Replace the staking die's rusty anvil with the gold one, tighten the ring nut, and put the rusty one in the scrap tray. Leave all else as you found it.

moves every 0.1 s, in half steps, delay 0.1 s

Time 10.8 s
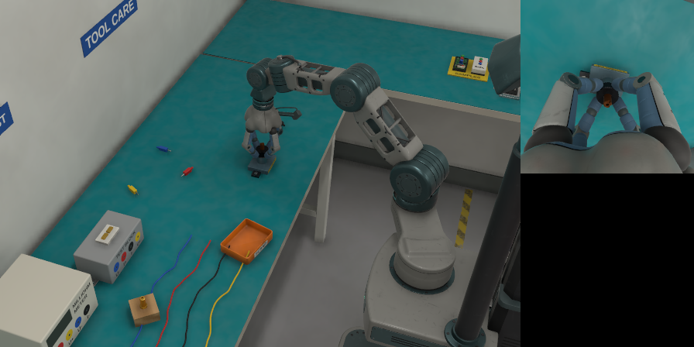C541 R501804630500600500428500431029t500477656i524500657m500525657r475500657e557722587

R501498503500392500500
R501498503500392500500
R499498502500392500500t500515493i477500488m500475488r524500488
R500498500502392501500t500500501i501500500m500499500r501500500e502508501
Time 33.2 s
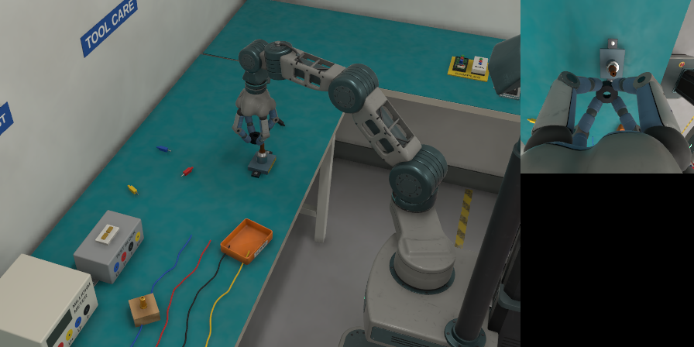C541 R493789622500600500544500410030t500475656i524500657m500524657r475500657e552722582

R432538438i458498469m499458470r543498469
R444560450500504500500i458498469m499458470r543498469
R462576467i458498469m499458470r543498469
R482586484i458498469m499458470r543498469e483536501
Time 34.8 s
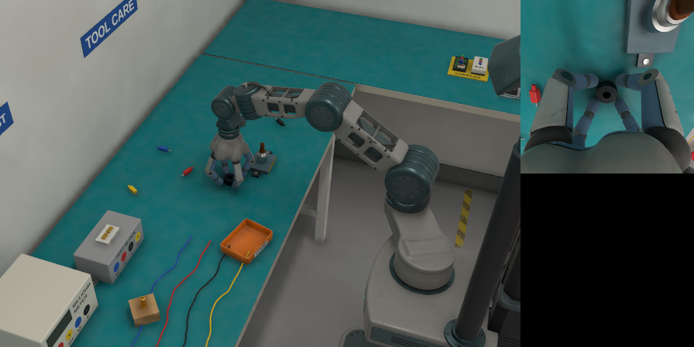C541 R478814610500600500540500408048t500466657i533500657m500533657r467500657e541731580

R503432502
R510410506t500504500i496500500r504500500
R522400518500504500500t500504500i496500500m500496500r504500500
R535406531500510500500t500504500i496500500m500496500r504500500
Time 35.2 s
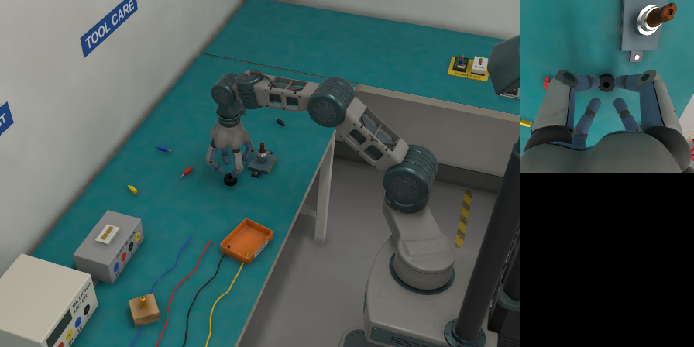C541 R479801610500600500540500408041t500470657i530500657m500530657r470500657e543727579

R556434550500518500500t500504500i496500500r504500500
R573462565500524500500t500504500i496500500m500496500r504500500
R583486571498528499500t500504500i496500500m500496500r504500500e554492531
R574504566498528499500t500504500i496500500r504500500e547500530
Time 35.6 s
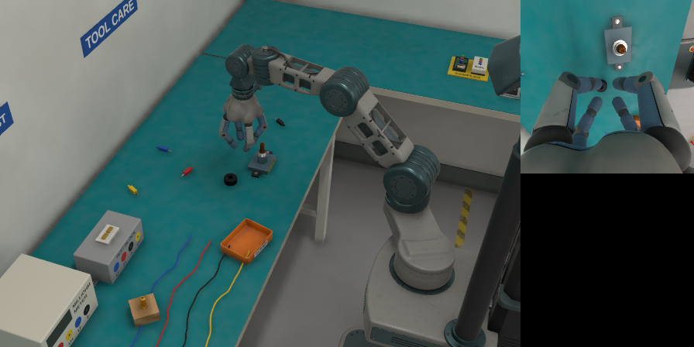C541 R490787620499600501529501404032t500475657i525500657m500526657r475500657e552720582

R549534543500518500500t500504500i496500500m500496500r504500500e532508520
R522560521501508498500t500504500i496500500m500496500r504500500
R506562506501502498500t500505500i496500500m500496500r504500500
R502548501t500505500i496500500m500496500r504500500
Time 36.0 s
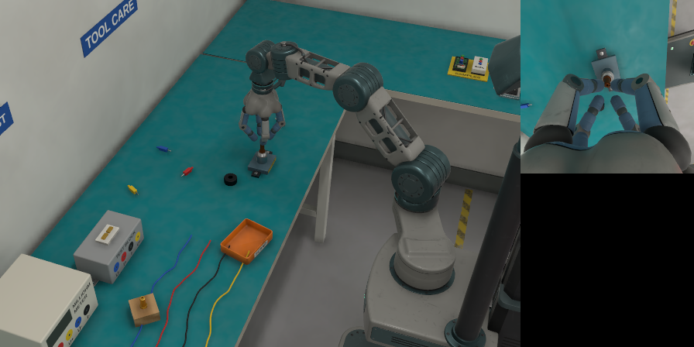C541 R501795629500600500516500401021t500481657i520500657m500521657r480500657e558723586

R503528499t500505500i496500500m500496500r504500500
Rt500505500i496500500m500496500r504500500
R498502499t500505500i496500500m500496500r504500500
Rt500499500i496500500m500496500r505500500
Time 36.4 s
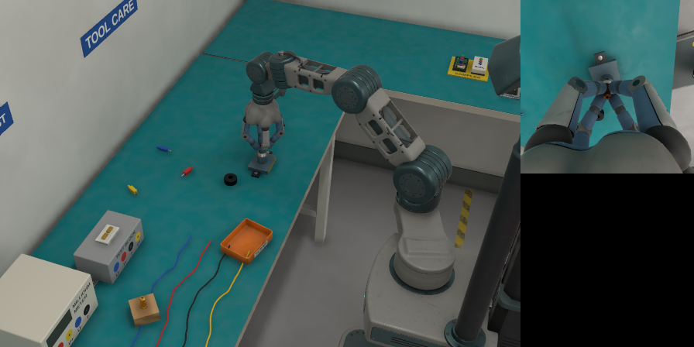C541 R501800630500600500515500401012t500486657i516500657m500517657r484500657e558723587

Rt500499500i495500500m500501500r499500500
Rt500502499i499500499m500499499r501500499
Rt500510496i491500495m500490495r511500494
Rt500514494i484500490m500482491r519500490
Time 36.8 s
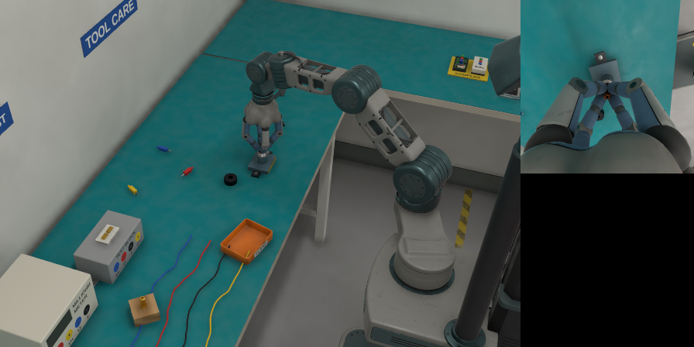C541 R501800630500600500515500401011t500487658i514500658m500516657r484500658e558723587

R500498500t500513493i483500490m500482490r519500490
R500484500
R500468500
R500452500
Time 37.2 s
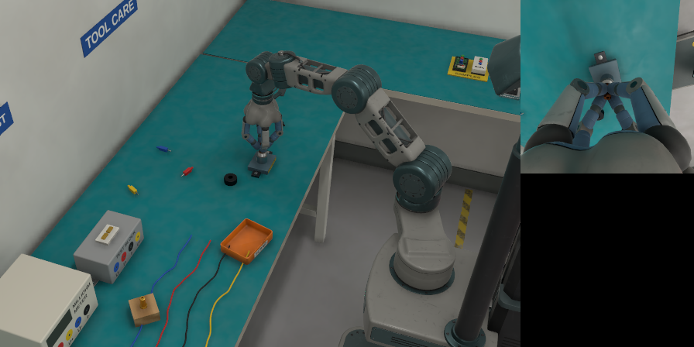C541 R501799630500600500515500401007t500488657i512500657m500515657r486500657e558723586

R499446497i483500490m500481489r519500489
R499452483500496500500t500514492i480500488m500479488r521500488
R498464461500490500500t500516491i478500487m500477486r524500486
R496484431500484500500i477500486m500476485r525500485
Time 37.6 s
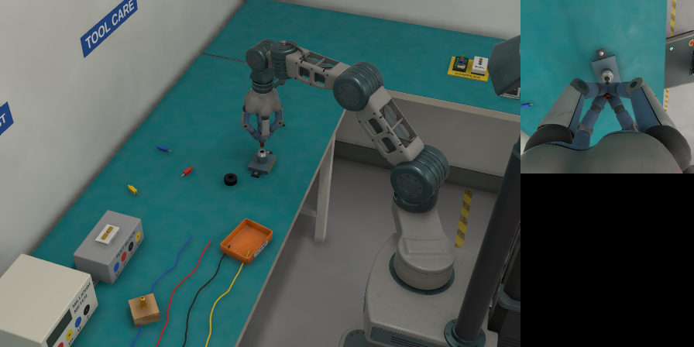C541 R501788627500600500517500402007t500489657i512500656m500515657r486500657e560718583

R494504411500478500500
R493514399498474499500t500514492i481500488m500479487r521500487
R494518397498474499500t500515491i479501487m500477486r523501486e518486460
R494528401498474499500t500516490i478501486m500476485r525501485
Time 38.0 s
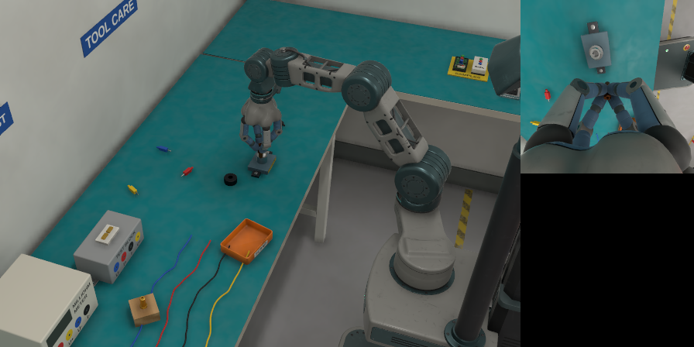C541 R500789608500600500533500406007t500489657i512500656m500514657r486500657e564714574

R496542412500478500500i478501486
R495564440500484500500i478501486
R498578470
R501568491497498501500
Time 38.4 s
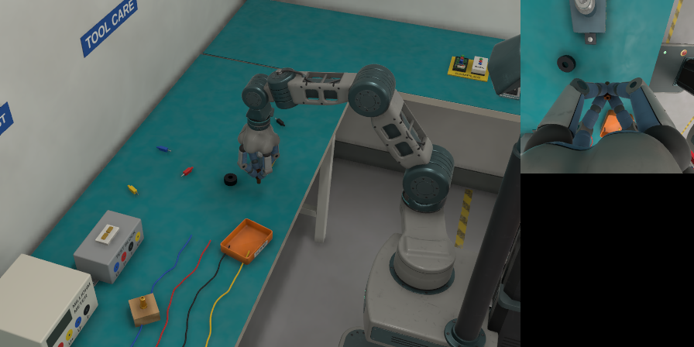C541 R498799593500600501546501411007t500489657i512500656m500514657r486500657e563714569

R501546498t500512493i483501490m500481489r519501489
R500524500t500504498i494500497m500493497r507500497
R500510500t500499500i501500500m500501500r499500500
Rt500497500i503500500m500503500r497500500
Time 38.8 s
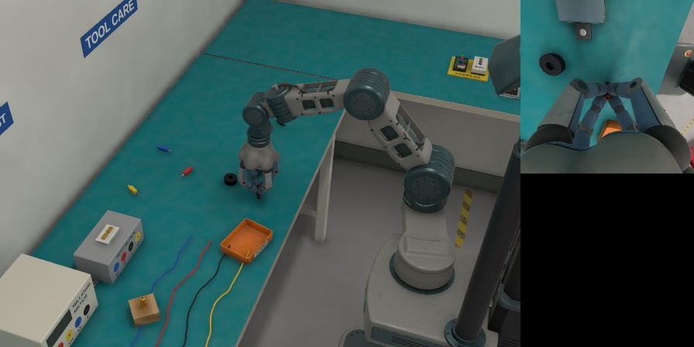C541 R498808592500600500546500411007t500488657i512500657m500515657r486500657e562716570

Rt500495500i505500500m500505500r495500500
Rt500485500i515500500m500514500r486500500
Ri513500500m500512500r488500500
Rt500491500i509500500m500507500r492500500
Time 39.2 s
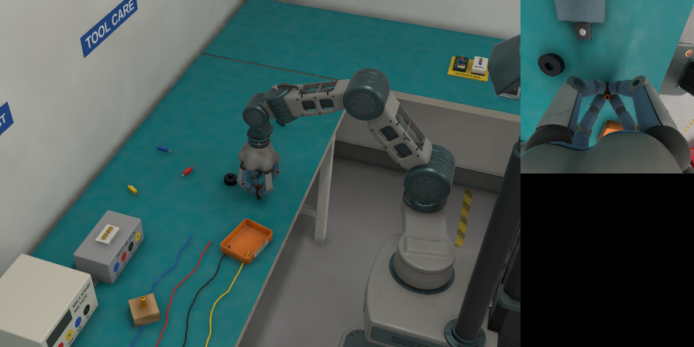C541 R499808592500600500546500411021t500481657i519500657m500521657r480500658e562716570

Rt500498500
R499490502i501500501
R500476500r501500500
R500456500
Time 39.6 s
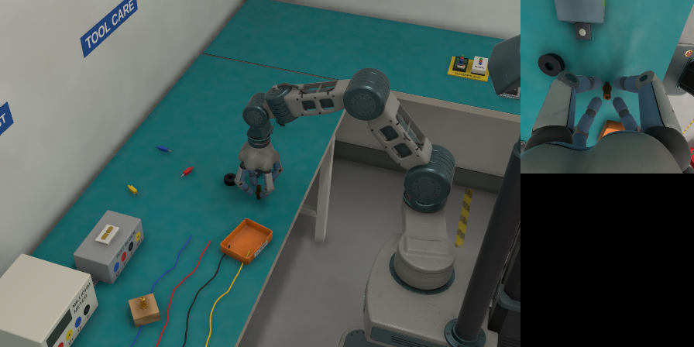C541 R499808592500600500546500411036t500473657i527500657m500528657r472500658e562716570

R500438500
R497428498
R495426492501498503500
R484434476502496508500
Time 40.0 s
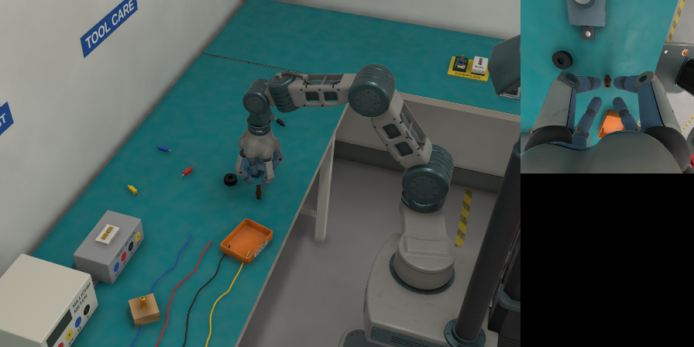C541 R498794592499600500546500411036t500473657i528500658m500528657r473500658e565711569

R470450450502492515500e521488478
R457468426502490523500
R452478415501488529500
R448482413501488532500
